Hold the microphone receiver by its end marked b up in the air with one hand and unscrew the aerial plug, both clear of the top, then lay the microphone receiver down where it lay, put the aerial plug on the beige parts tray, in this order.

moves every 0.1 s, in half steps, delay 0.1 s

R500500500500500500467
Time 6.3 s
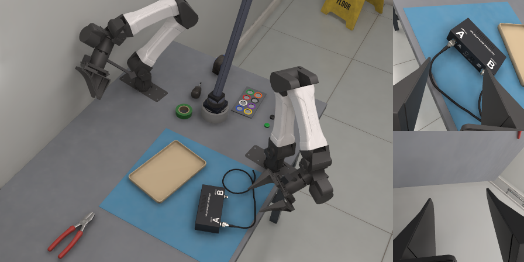C547 R428823583460559430542444428075 L557825478419555478460477589075

R505496490506496498500 L494500504496508494500
R512488475514492495500 L483502511491518485500
R521474460522486494500 L472506520484532473500
R532464451528482498500 L462512529479544466500
R543460442534476503500 L461516535475552460500
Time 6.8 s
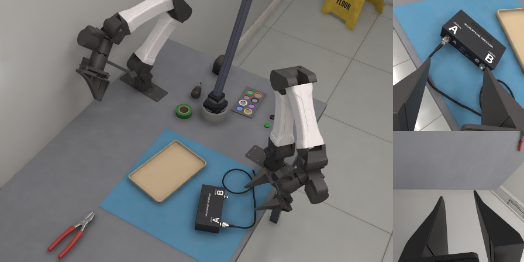C547 R431820578466567434545450426042 L553826481423563487472486595075

R553462438539472507500 L461518541472560456500
R557462437537472511500 L465516543468562456500
R561462441534472517500 L469514543466564457500
R560466449530474520500 L475512540463564459500
R557472457524478518500 L479506536461566461500
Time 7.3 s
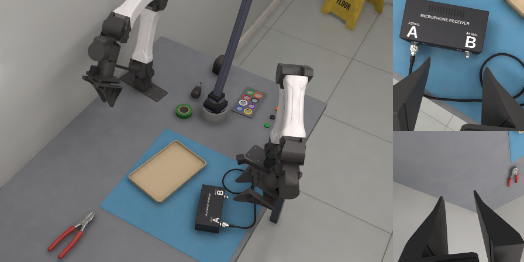C547 R444811562472581448565477428042 L544832493448585504523510597075

R550480468517482517500 L482502530461566465500
R538486477511488513500 L482496526459566465500
R525490486507492507500 L484494521457564467500
R511494493502496504500 L484488519455566469500
L485484515454564472500
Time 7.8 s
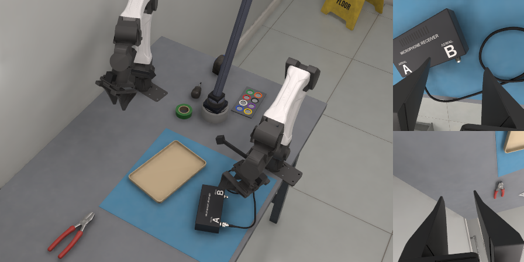C547 R453807555469583454575491434042 L540833500476597494575522562075

R500498498 L483482509454564474500
L478480506452562476500
L474476500452560480500
L476484498457554483500
L482496497463546485500
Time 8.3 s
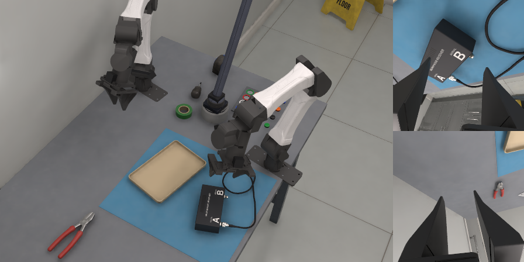C547 R453807555469583454575492435042 L536830503487594467598516507075

L488514497473534486500
L494536496483522487500
L500540498493512489500
hold
hold
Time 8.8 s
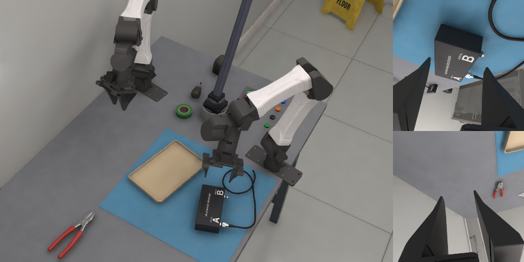C547 R453807555469583454575492435042 L534834502487589455598506484075

L502506500
hold
L497512486500502496500
L489522467504502494500
L489530463503502492500
L494530470502500494500
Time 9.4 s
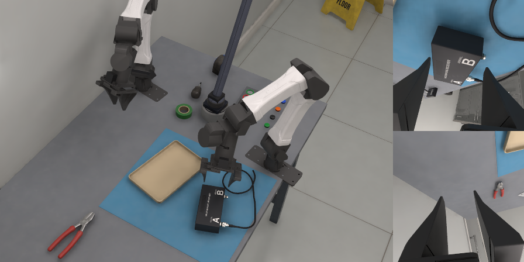C547 R453807555469583454575492435042 L533837500489589456599504483075

L493522485500500496500
L491518493
L490512497
L486502495498500500500
L484500495
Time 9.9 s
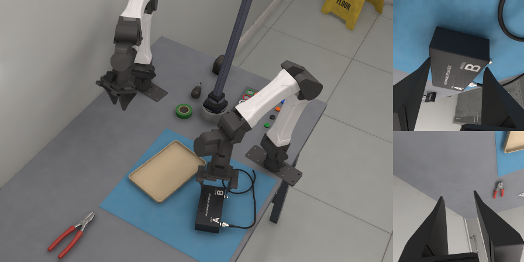C547 R453807555469583454575492435042 L531841496492590457599501483075

L484500495498500500500
L484500495498500500500
L488502495498500498500
hold
L490504497500500498500
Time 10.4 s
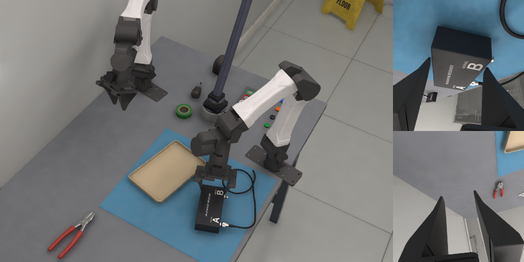C547 R453807555469583454575492435042 L531841496494590457598498482075

L492506499
L496510500500500498500
L502516502500500496500
L508524503502500494500
L510526505
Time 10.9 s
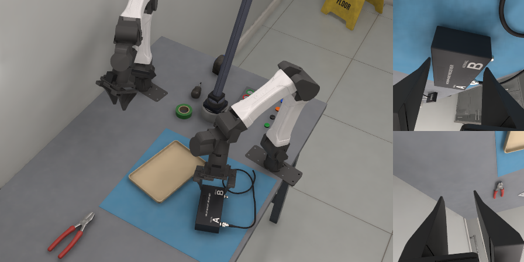C547 R453807555469583454575492435042 L531841496496590456598496482075

L510526505
hold
hold
R498500500 L508514503502500494490
R498502500502500500500 L506510504502500496490
L506508502502500496490
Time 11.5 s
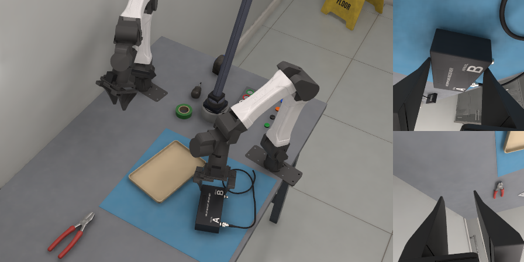C547 R453807555469583454575492435042 L531842496496590456598496482075

R500502500 L506506502
L496488498496502500500
L487470493489506507500
L481450489483510509500
L471432486475516510500
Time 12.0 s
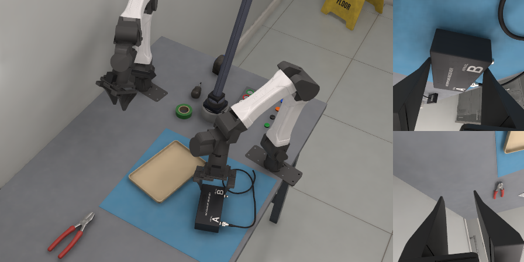C547 R453807555469583454575492434042 L531841496495590456598496480074

L461424489467528511500
R504500500502500502500 L452424498457542512500
R520498496503494508500 L443422511449554514500
R539494491501488514500 L438424523443558517500
R563484485499480518500 L443426535443560515500
